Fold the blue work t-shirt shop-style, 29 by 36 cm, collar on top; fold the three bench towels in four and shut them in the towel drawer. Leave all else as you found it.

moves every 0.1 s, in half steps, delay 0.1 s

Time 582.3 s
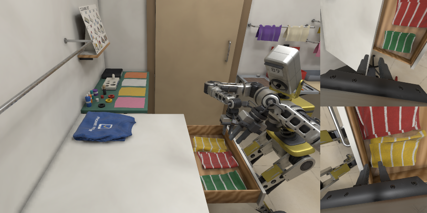C528 R608690511495600501400496493026e590641580 L581635424450587498587550503029e659621388

R509488487499500502500
R506492492
R501498498500500500503
hold
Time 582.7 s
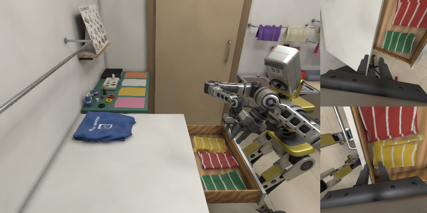C528 R610687508495600500400495494026e589639576 L581635424450587498587550503029e659621388

hold
hold
hold
R506498492
R510496485500502503500
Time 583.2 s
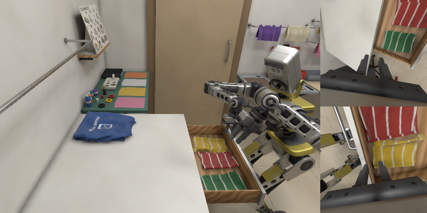C528 R610687508495600500400495494029e590639576 L581635424450587498587550503029e659621388

R518494478
R522494472499502504500
R524494470499502504500
R525496471499502504500
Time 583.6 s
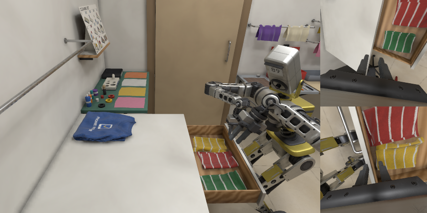C528 R614686503492600500400492495029e589638570 L581635424450587498587550503029e659621388

R525498471
R526498474499500504500
R524498476499502504500
R526500474499502504500
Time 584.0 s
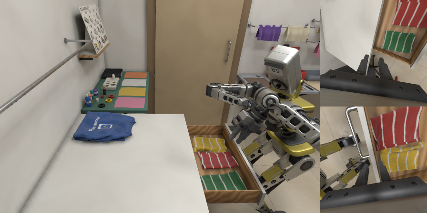C528 R619685497489599500401489496029e589637560 L581635424450587498587550503029e659621388

R527504475499500504500
R532506476499500504500
R532510476499500504500
R531516477499500504500
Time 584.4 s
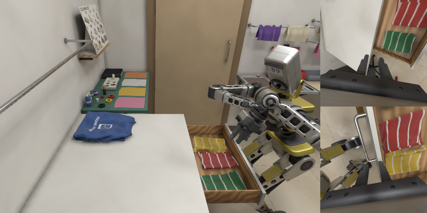C528 R626686491485599500401485497029e591636548 L581635424450587498587550503029e659621388

R525520481499500504500
R519522484499500504500
R509528487
R504534491
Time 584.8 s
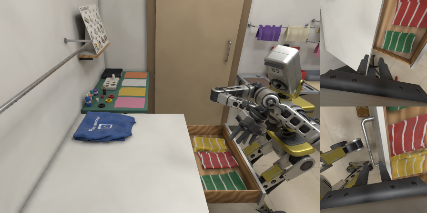C528 R630691488482598500402482497029e593637543 L581635424450587498587550503029e659621388

R499536494
R500538497
R498538499
R496536499
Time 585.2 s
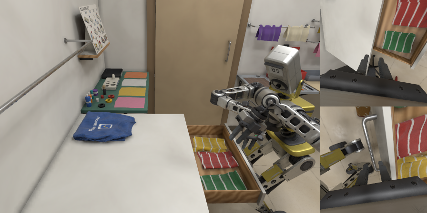C528 R631699486482598500402482497029e593641541 L581635424450587498587550503029e659621388

R493536500
R493536500
R493528500
R496520499
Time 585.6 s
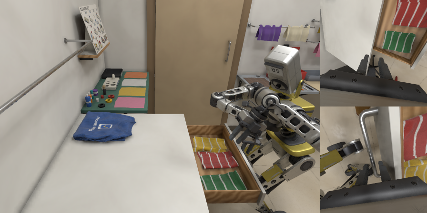C528 R629707486482598500402482497029e593645542 L581635424450587498587550503029e659621388

R497512500
hold
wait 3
R500498500
hold
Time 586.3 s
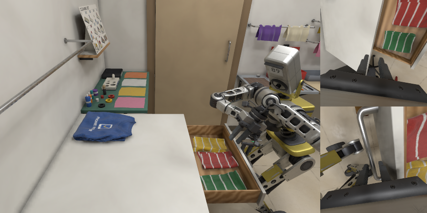C528 R629709486482598500402482497029e593646542 L581635424450587498587550503029e659621388

R500498500
hold
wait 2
R500500500500500500484
hold
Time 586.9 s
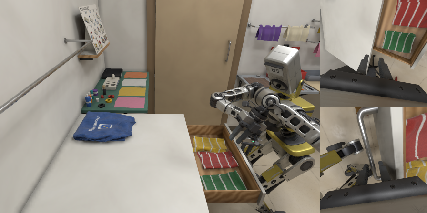C528 R629708486482598500402482497029e593646542 L581635424450587498587550503029e659621388

hold
hold
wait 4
R493500500
R483500500500500503500
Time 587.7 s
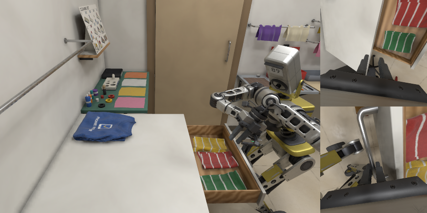C528 R628708486482598500402482497013e593646542 L581635424450587498587550503029e659621388

R468500500500500507500
R460500498499500509500
R457500499499502509500
R458500500500502507500e496482509
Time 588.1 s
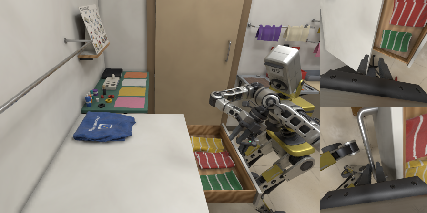C528 R622708486478598499402478497013e593645544 L581635424450587498587550503029e660621388

R458500500501500508500e496484509
R457500499500500510500e496492512
R457500499499500509500e496492512
R460502498500500507500
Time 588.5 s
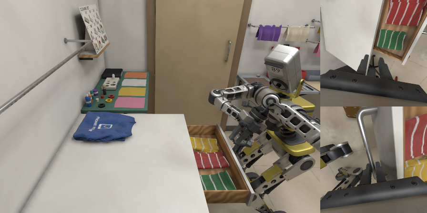C528 R614708486473596499404473497013e592643547 L581635424450587498587550503029e660621387

R460500498500500507500
R460498498499500509500
R460500498499500509500
R460500498500502507500
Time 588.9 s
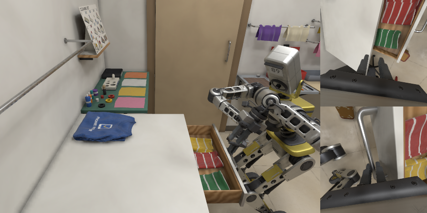C528 R605708486468595499405467497013e591641549 L581635424450587498587550503029e659621388

R460500498500502507500
R460500498500500507500
R460498498500500507500
R460498498500500507500
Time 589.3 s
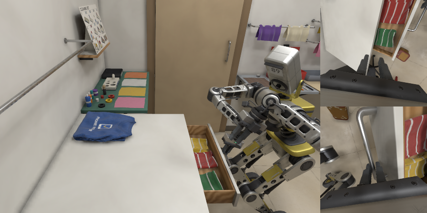C528 R597708486463593499407463497013e591640551 L581635424450587498587550503029e659621388

R460498498500500507500
R461498500499500509500
R460500498499500509500
R461500500500500507500
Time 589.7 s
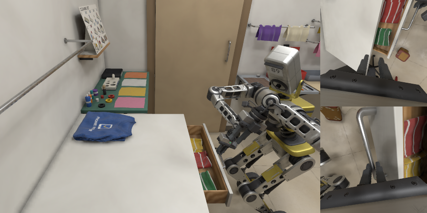C528 R589708485458591498409458497013e590640552 L581635424450587498587550503029e659621388

R461500500500500507500
R461498500500500507500e500490500
R460498498500500507500
R460498498500500507500
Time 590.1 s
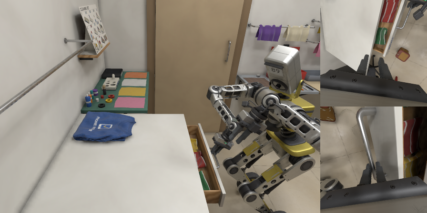C528 R580708485453588498412453497014e590639553 L581635424450587498587550503029e659621388

R461498500500502507500
R461500500500500507500
R461500500
R461500500499500504500
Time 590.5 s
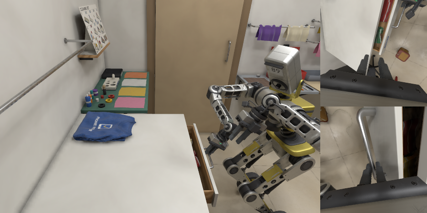C528 R572708485449586498414449497013e590639554 L581635424450587498587550503029e660621388

R460498498500502507500
R460498498500500507500
R462500498500500507500
R464500499
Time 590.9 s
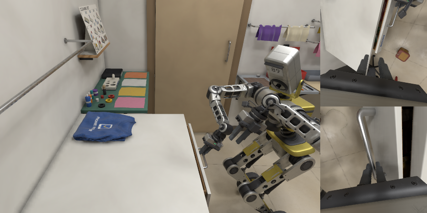C528 R562708485445583498417445498013e590639554 L581635424450587498587550503029e660621388

R470500498499500504500
R477498498499500504500
R488498499
hold
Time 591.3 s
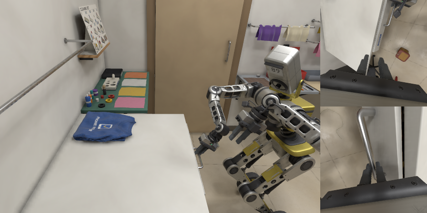C528 R558708484443582498418443497014e590640554 L581635424450587498587550503029e660621388

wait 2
R496500499
R493500500
R490500500
R490498500
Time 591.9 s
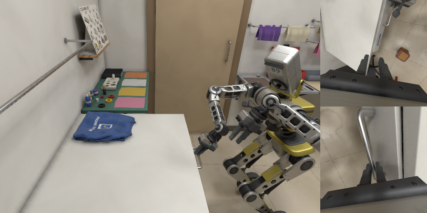C528 R557708484443582498418443497013e590640554 L581635424450587498587550503029e660621388

R488498499
R488498499e500494493
R490498500
R490498500
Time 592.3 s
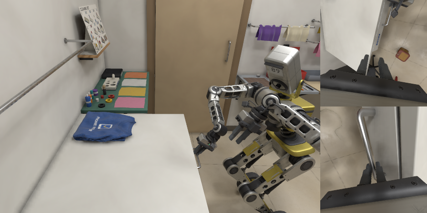C528 R554708484443582498418443497013e590639553 L581636424450587498587550503029e659622388

hold
R493498500
R494498501
R493498500
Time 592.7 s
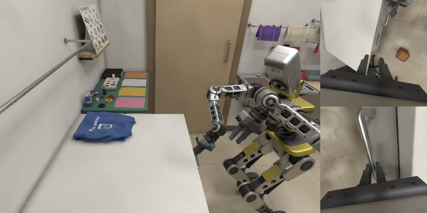C528 R553708484443582498418443497014e590639553 L581635424450587498587550503029e659621388

hold
R496498499
R496498499
R493498500
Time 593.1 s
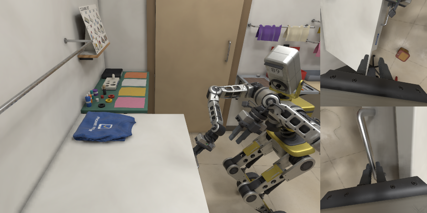C528 R552708484443582498418443497014e590639553 L581635424450587498587550503029e659621388

hold
R493498500
R490498500
R488498499
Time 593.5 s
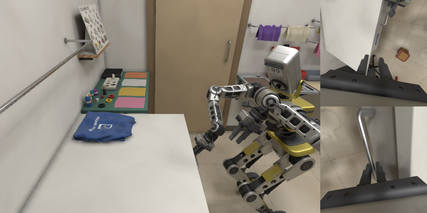C528 R552708484443582498418443497014e590639553 L581635424450587498587550503029e659621388

R500500500500500500500
hold
hold
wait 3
R500498500499502502515
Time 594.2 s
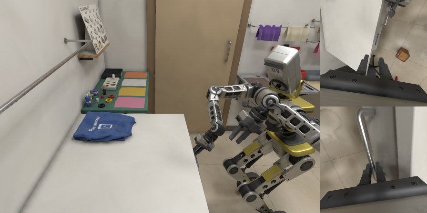C528 R552708484444583498417444497014e590640553 L581635424450587498587550503029e659621388

hold
R500498500
hold
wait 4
R507494500500498500500
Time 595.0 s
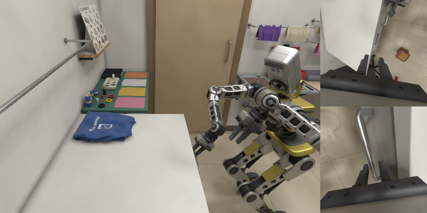C528 R552708484443582498418443498029e590640553 L581635424450587498587550503029e659621388

R512484501 L500500500500500500503
R519474501
R523468502501500498500 L500500500500500500503
R524466500
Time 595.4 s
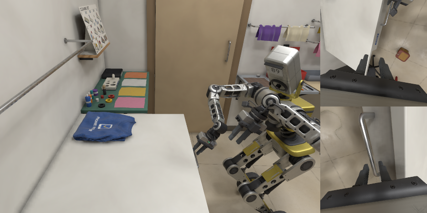C528 R556703484443582498418443497029e590637554 L581635424450587498587550503036e659621388

R524466500501498498505 L500500500499500502504
R526464501
R525464503500500500506 L500500500500500500503
R523464506500502500500
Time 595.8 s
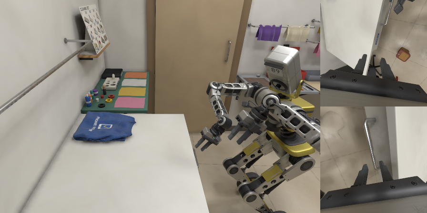C528 R561696485444583498417444496039e590633555 L581635424450586498586550502043e660622388

R523466509501502498504 L500500500500500500504
R525466510e503472507
R525466510501500498505 L500500500500500500503
R525466510
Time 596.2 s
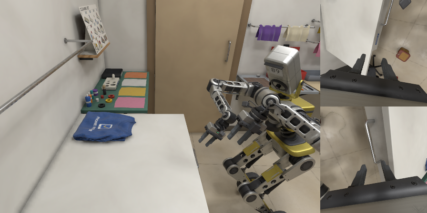C528 R566688486444583498417444497048e590628557 L580636424450587498586550503050e660622388

R524466512500500497504 L500500500500500500504
R524466512
R524468512501500498503 L500500500500500500503
R524466512501500498500
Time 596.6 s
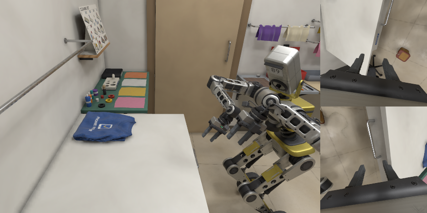C528 R571681489445584498416445497055e591624560 L580636424450587498586550503057e660622388

R522466513500500497503 L500500500500500500503
R521464512500500497500
R521466512501502498504 L500500500500500500503
R521466515501500498500
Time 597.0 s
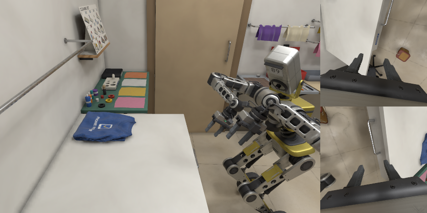C528 R577672492447585498415447497062e592619563 L580636424450587498586550503063e660622388

R520464517500500497503 L500500500500500500503
R521466515501500496500
R520466514502500497504 L500500500500500500503
R520466514501500498500e508474513
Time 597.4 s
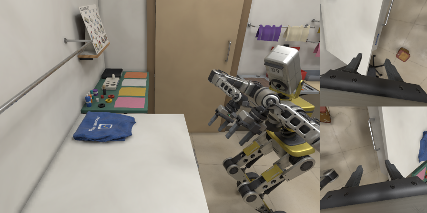C528 R581666495448586498414448497069e592616566 L580636424450587498586550503069e660622388

R518466515500500497500
R515472513
R510480510
R507490505
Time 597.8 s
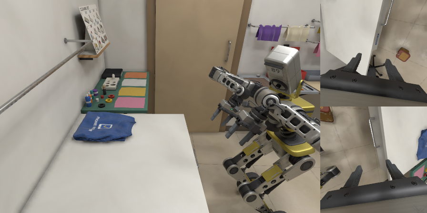C528 R584659498450586498414450497069e594611568 L580636424450587498586550503069e660622387

hold
R500500500
hold
hold
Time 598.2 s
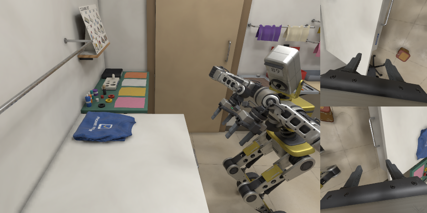C528 R585658498450586498414450497069e594610569 L580636424450587498587550503069e660622387

hold
hold
hold
hold
